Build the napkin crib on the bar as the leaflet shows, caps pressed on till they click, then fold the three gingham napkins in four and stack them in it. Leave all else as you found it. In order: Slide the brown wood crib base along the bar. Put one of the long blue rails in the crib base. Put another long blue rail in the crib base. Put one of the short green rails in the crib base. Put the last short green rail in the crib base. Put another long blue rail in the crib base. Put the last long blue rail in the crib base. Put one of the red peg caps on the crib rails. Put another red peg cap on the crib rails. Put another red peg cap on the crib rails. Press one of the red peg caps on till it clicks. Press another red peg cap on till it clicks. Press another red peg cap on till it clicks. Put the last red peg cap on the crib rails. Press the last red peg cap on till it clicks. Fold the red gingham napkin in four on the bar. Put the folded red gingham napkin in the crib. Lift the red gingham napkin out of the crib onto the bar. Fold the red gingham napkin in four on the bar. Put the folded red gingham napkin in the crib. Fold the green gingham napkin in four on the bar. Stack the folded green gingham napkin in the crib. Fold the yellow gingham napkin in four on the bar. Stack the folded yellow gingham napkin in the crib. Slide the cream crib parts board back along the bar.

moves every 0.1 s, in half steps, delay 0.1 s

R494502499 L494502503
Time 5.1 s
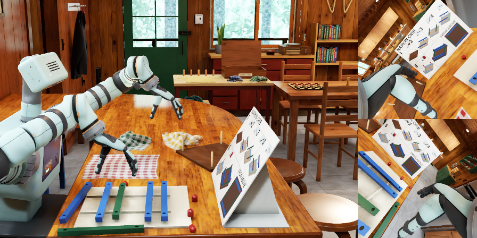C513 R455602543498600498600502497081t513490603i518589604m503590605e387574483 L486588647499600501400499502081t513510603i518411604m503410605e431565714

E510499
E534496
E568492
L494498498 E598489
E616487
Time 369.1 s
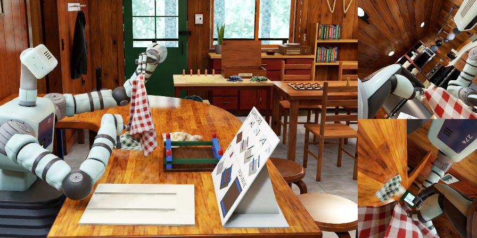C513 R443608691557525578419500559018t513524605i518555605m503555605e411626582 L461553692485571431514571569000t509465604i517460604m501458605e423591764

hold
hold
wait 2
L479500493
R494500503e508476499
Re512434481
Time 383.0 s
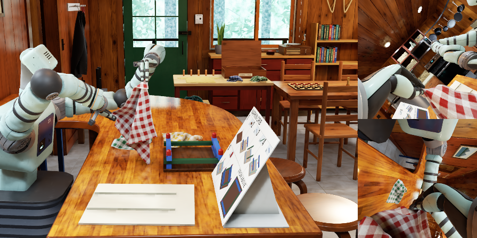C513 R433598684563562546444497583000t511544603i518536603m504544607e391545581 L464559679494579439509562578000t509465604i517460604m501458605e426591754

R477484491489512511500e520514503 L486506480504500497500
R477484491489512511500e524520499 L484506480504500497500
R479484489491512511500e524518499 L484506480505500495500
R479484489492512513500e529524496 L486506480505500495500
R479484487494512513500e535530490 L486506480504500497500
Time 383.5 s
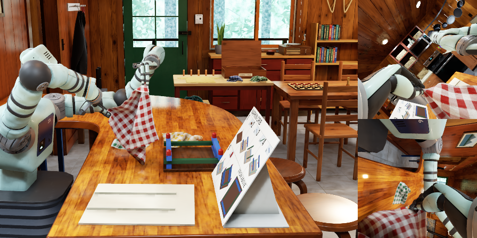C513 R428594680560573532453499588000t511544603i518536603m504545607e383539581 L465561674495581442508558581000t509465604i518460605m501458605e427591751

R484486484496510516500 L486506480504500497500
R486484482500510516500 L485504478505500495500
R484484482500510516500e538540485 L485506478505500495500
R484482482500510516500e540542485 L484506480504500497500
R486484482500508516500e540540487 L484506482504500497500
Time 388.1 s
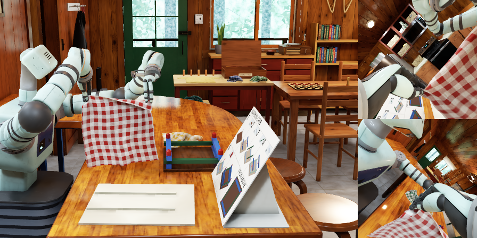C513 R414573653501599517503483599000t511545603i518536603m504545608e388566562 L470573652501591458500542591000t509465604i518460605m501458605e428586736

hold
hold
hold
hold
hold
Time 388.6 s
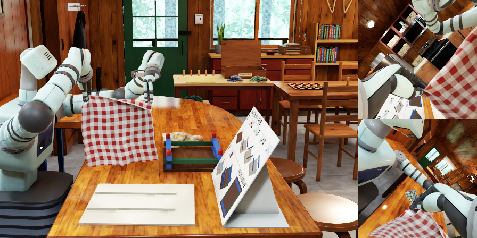C513 R414573653501599517503483599000t511545603i518536603m504545608e388566562 L470573652501591458500542591000t509465604i518460605m501458605e428586736

hold
hold
hold
hold
hold
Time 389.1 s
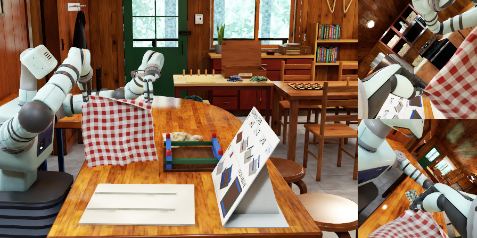C513 R414573653501599517503483599000t511545603i518536603m504545608e388566562 L470573652501591458500542591000t509465604i518460605m501458605e428586736

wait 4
R491508507 L474506501
R487520510 L473520505505504495500
R484532516498500500500 L473530509506504497500
R484538518496500500500 L472538511508504497500
R483540524496498501500 L472542513509504495500
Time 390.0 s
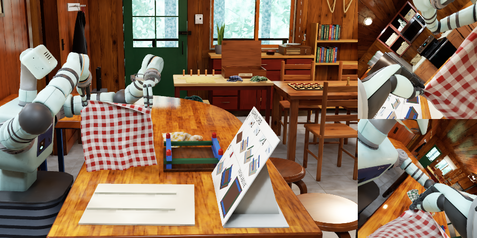C513 R412579655501599515503485599000t511545603i518536603m504545608e388567561 L469579654500592461499539592000t509465604i518460605m501458605e429590738

R484538528496498501500 L474542515509504495500
R490532535496500499500 L479536522508504497500
R493528539 L482532530508502497500
R495528544498500500500 L483530536508502497500
R494528546496500499500 L487526539508504497500
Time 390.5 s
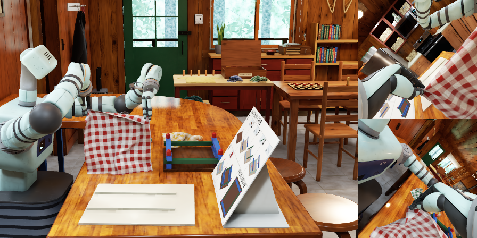C513 R410589663500599512502488599000t511545603i518536603m504545608e394567565 L467591661500595469499531595000t509465604i518460605m501458605e429596745

R495526544496500500500 L487524539506504497500
R495526542496500500500 L487526539506502497500
R495526544 L489526537508502499500
R495526544498500500500 L489526537508502499500
R497526542496500500500 L489526537508502497500
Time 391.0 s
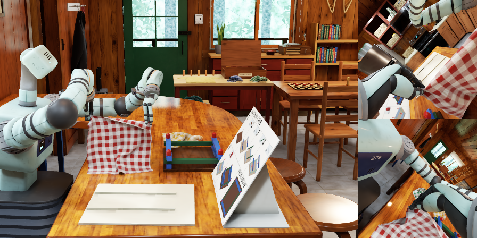C513 R410597674500600508502492600000t511545603i518536603m504545608e404566575 L468599672500597475499525597000t509465604i518460605m501458606e427601753

R496526544496500500500 L491526537508502497500
R495528544496500500500e539522543 L491526539508502499500
R495528542e535522545 L491528539508502499500
R495528542498500500500 L491526537508502499500
R495528542496500500500 L492526535508502499500
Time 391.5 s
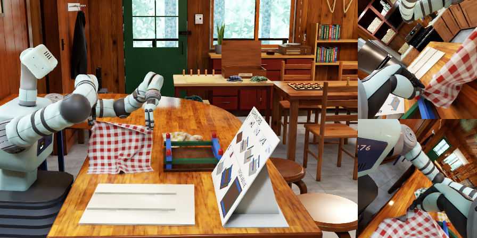C513 R411604685499600504502496600000t511545603i518536603m504546608e411565587 L468607684500598483499517598000t509465604i518460605m501458606e424604761

R495528542 L492526535508502497500
R495528542498500498500 L493526537506502497500
R495528542496502500500 L493526537508502499500
R494526544 L493526537508502499500
R494522546 L493522539510502499500
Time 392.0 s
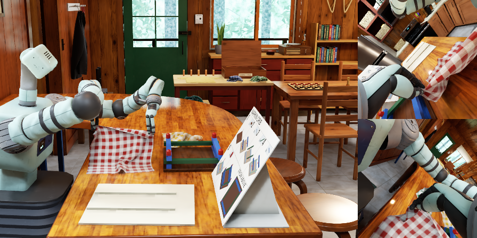C513 R411612696499600500503500600000t511545603i518536603m504546608e416565600 L468615695500599490500510599000t509465604i518460605m501458606e421607769

R494516546500500498500 L493516539510500499500
R495512540 L494510535510500497500
R496508534 L492506529510502499500
R495506524 L493504521506502499500
R494504515500500500500 L495502511504500499500
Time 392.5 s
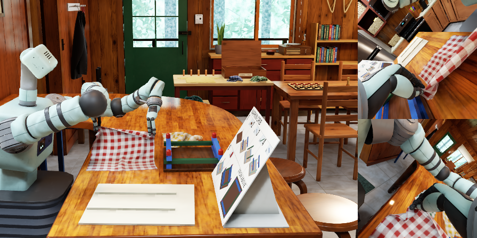C513 R411616707500600500502500600000t511545603i518535603m504546608e419566612 L468619706500600498500502600000t509465604i518460605m501458606e418607775

R495502507 L494500503
hold
R494500499 L495498495500502498500
hold
hold
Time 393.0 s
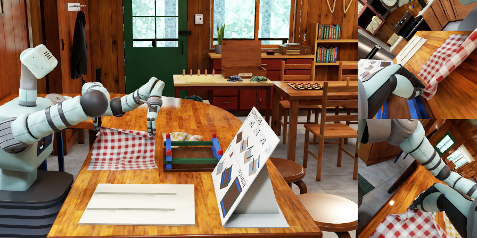C513 R411616709499600500502500600000t511545603i518535603m504546608e420566614 L469620708500600500500500600000t509465604i518460605m501458606e417606776

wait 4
Le518490472
L493498495e512466483
Le510446487
L492498497e512442481
L490498497500502500500e513442475
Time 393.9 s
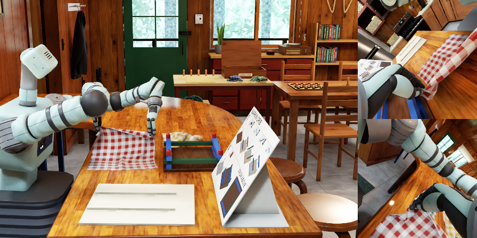C513 R411616709499600500502500600000t511545603i518535603m504546608e420566614 L469620707500600500500500600000t509465604i518460605m501458606e415598779

Le514448471
L493500495e516454466
Le519456460
hold
Re513536492 L488502497e520460452
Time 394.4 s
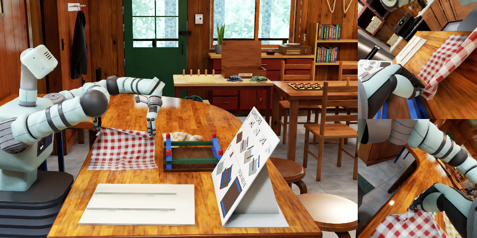C513 R411616709499600500502500600000t511545603i518535603m504546608e420567614 L469620707500600500500500600000t509465604i518460605m501458606e411580781

Le522464452
L492498497
hold
L492502497
hold
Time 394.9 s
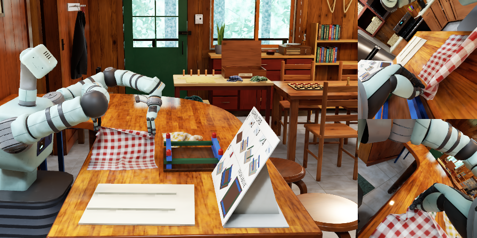C513 R411616709499600500502500600000t511545603i518535603m504546608e420567614 L469620707501600499500501600000t509465604i518460605m501458606e409571779

L490502497502500500500
hold
L491502495
R495502491 L491504491502500500500
R494504481 L492506485502498502500
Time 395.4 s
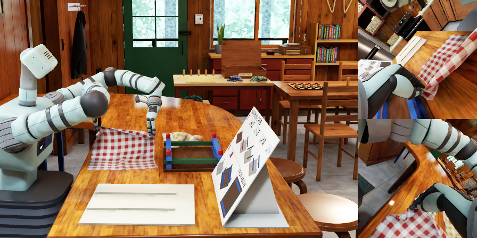C513 R411616709499600500502500600000t511545603i518535603m504546608e420567614 L468620707500600500499500600000t509465604i518460605m501458606e409571779

R494508471 L493508477502496502500e541534459
R494510465500502498500 L493512473502496500500e541540461
R496512465 L493514475500496500500e541536459
R494514467 L493514477500496500500e539536461
R494518469 L495516477500496498500e541536459
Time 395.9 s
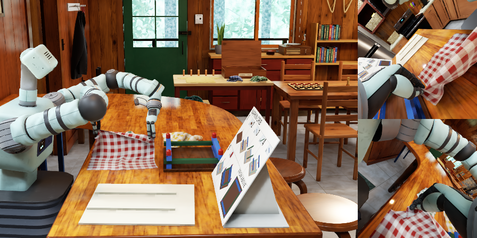C513 R412619701500600500503500600000t511545603i518535603m504546608e420569607 L468622702499600501496499600000t509465604i518460605m501458606e412574777

R494520471 L495520479500496500500e538538458
R496522471500498500500 L495518477500496500500e538534456
R496524471 L495518479
R494524471 L495518479500496498500
R494522471 L495518479
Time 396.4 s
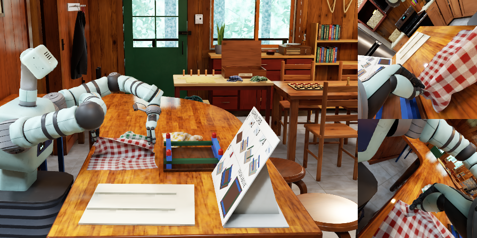C513 R412624693500600501502499600000t511545603i518535603m504546608e419574598 L469627697499600500493500600000t509465604i518460605m501458606e415577775

R493524473 L497518479502496500500
R495524473498498500500 L496520481502496500500
R495524473 L495520479
R495524473 L497518479500496498500
R495524473 L497518479
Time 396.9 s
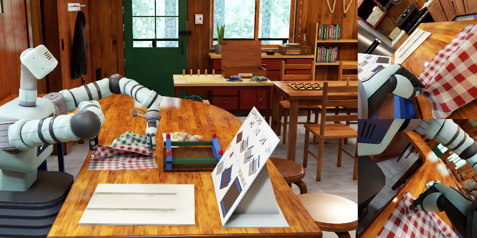C513 R412630684500600500501500600000t511545603i518535603m504546608e418579589 L469632692499600501490499599000t509465604i518460605m501458606e417578771

R493524473 L496518481500496498500
R493524473500498500500 L494518481
R493524473 L494518481500496500500
R495522477 L496516483
R494520481498500498500 L496514485
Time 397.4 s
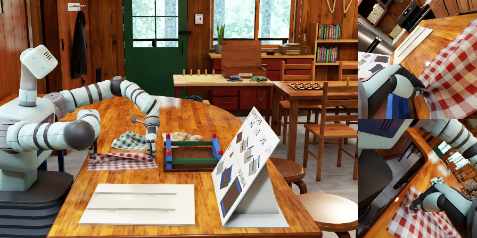C513 R412636676500600501500499600000t511545603i518535603m504546608e414585580 L469637686499600500487499599000t509465604i518460605m501458606e419580768

R494514487 L495510489
R495510493498500500500 L497506494502498498500
hold
hold
hold
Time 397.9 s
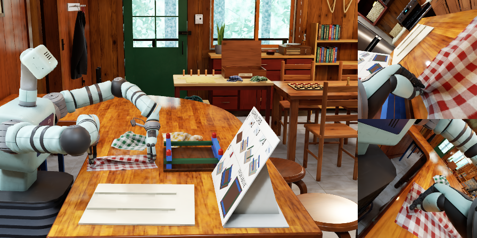C513 R412639672500600500500500600000t511545603i518535603m504546608e412587577 L469640684499600501486499599000t509465604i518460605m501458606e421581766

hold
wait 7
R494506501 L494502497
R496506500
hold
R494502503
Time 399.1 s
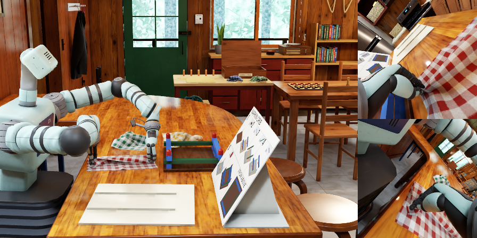C513 R412640672500600500500500600000t511545603i518535603m504546608e412587576 L469640683499600501485499599000t509465604i518460605m501458606e421581766

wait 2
R492504501 L494506501
R492508497 L494510501
R490510497 L496512500
R490508497 L496514500
R492506499
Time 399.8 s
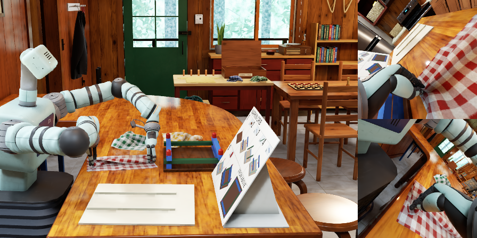C513 R412641671500600500500500600000t511545603i518535603m504546608e412588575 L469641683499600501485499599000t509465604i518460605m501458606e421582766

hold
hold
R494502503t506523488m500485492 Lt507474487
R494502501t504512494i499495497m500491494 L494502499t506484493i499508496m502503497
R492502499t502490501i501510502m499504497 L494502497t504503499i500489501m502489500
R492502499t501474503i501523504m499513498 L495502495t504518501i500479501m502482500
